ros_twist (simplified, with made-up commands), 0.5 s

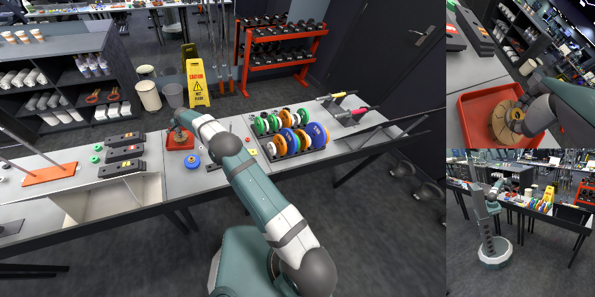R 597 565 846, 0 0 -100, 70 71 0, 25, tips 15 26 124, 21 65 125, 4 67 125. Base. Head 11 53. Camera 13 188 1543, 60 12 -79, 19 -98 0

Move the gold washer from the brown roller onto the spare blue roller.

twist: {linear: {x: -0.040, y: -0.119, z: 0.049}, angular: {x: 0.00, y: 0.00, z: -0.08}}
gripper: {position: 0.010}
thumb: {thumb_x: 0.000, thumb_y: 0.000, thumb_z: 0.000}
index: {index_x: 0.000, index_y: 0.000, index_z: 0.000}
middle: {middle_x: 0.000, middle_y: 0.000, middle_z: 0.000}
cmd_vel: {linear: {x: 0.000, y: 0.000}, angular: {z: 0.000}}
head: {pan: 0.00, tilt: 0.00}
